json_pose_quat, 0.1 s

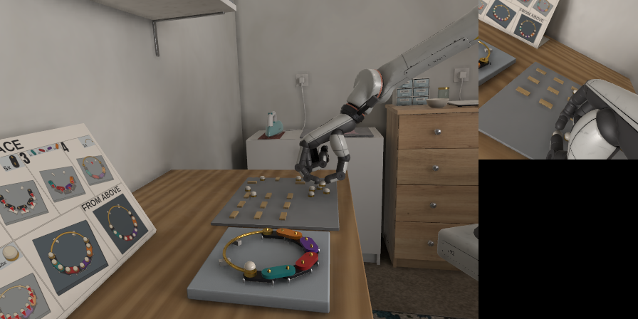R 449 -217 54, 8 18 -98, 91 -41 0, 2, tips 24 49 155, 26 81 157, 9 63 90, -14 60 80, -31 59 72. Base. Camera 812 626 334, -17 -96 -22, -98 18 -6
{"arm": {"position": [0.449, -0.217, 0.054], "rotation": [0.055, -0.834, -0.542, -0.086], "gripper": 0.002, "thumb": [0.024, 0.049, 0.155], "index": [0.026, 0.081, 0.157], "middle": [0.009, 0.063, 0.090], "ring": [-0.014, 0.060, 0.080], "little": [-0.031, 0.059, 0.072]}, "base": [0.000, 0.000, 0.000]}

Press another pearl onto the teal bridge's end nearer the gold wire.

{"arm": {"position": [0.500, -0.175, 0.072], "rotation": [0.059, -0.811, -0.576, -0.084], "gripper": 0.001, "thumb": [0.025, 0.059, 0.150], "index": [0.027, 0.071, 0.152], "middle": [0.009, 0.064, 0.090]}}
